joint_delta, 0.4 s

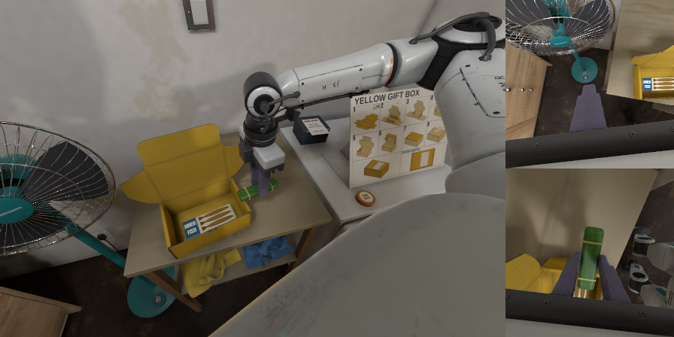R joints 110 54 -114 119 -84 79 -20, 397 -236 966, 1 -2 -100, -99 14 -1, 33. L joints 142 49 -110 114 -71 86 -119, 442 210 1196, 37 0 -93, 0 -100 0, 0. Torso joints 398. Base. Head -33 46. Camera 138 -44 1368, 58 -38 -72, -55 -84 0

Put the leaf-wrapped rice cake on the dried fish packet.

R436269533373519455588498 L500499501499501500499501 T499 E500500
